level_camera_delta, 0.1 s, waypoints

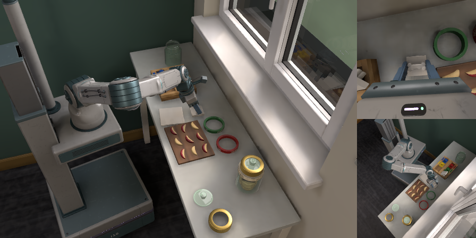R 82 1046 1108, 40 91 9, 21 0 -98, 47. Base. Camera 1079, 0 71 70, 100 1 0

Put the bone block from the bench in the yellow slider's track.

R498481501499499500494 B501500500
